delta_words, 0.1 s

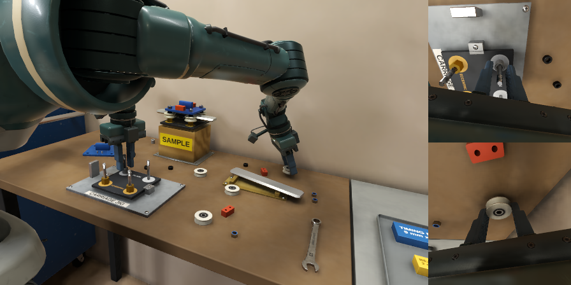R 261 339 803, 39 92 4, -10 0 100, 38. L -229 316 710, 0 100 0, 63 0 77, 23. Base. Camera 365, 2 32 95, 100 -6 0

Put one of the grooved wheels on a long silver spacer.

R left 28 up 31 near 4 tipaway 0 close 10 L up 37 away 2 ccw 1 open 3 B500500500
